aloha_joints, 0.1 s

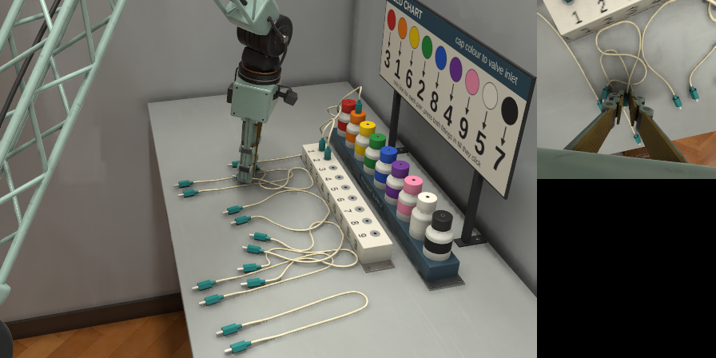R joints 43 40 98 11 45 -114, 634 -509 880, 6 12 -99, -89 45 0, 13. Torso joints 37. Base. Camera -559 -277 1630, 82 -19 -54, -24 -97 -1
[0.756, 0.698, 1.705, 0.185, 0.787, -1.997, 0.07, 0.037, 0.000, 0.000, 0.000]

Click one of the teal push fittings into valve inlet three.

[0.734, 0.666, 1.708, 0.103, 0.788, -1.932, 0.00, 0.037, 0.000, 0.000, 0.000]
